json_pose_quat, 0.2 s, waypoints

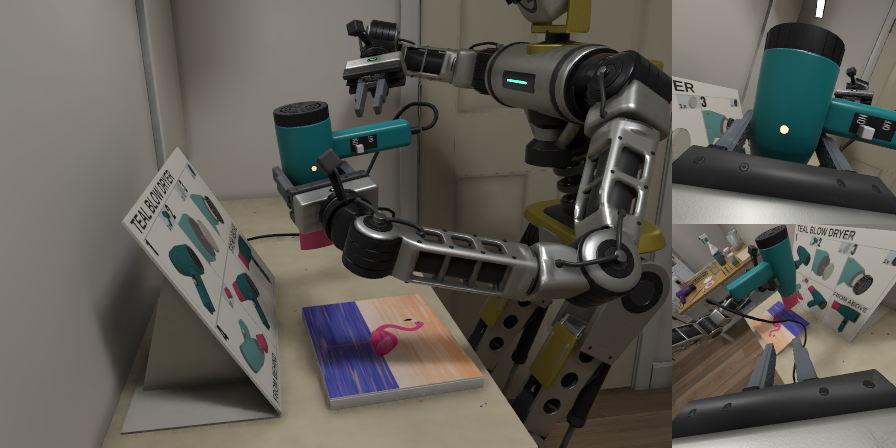R 381 -37 1112, 33 75 -57, 86 -49 -15, 24. L 527 177 1057, 22 -94 26, -97 -20 11, 77. Base. Camera 631 991 1248, -16 -93 -32, -98 19 -4
{"right": {"position": [0.381, -0.037, 1.112], "rotation": [0.290, -0.783, -0.413, -0.364], "gripper": 0.024}, "left": {"position": [0.527, 0.177, 1.057], "rotation": [0.526, 0.499, -0.350, 0.593], "gripper": 0.077}, "base": [0.000, 0.000, 0.000]}

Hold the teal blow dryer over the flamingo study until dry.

{"right": {"rotation": [0.286, -0.786, -0.412, -0.362]}, "left": {"position": [0.493, 0.158, 1.057], "rotation": [0.494, 0.534, -0.350, 0.589], "gripper": 0.067}}
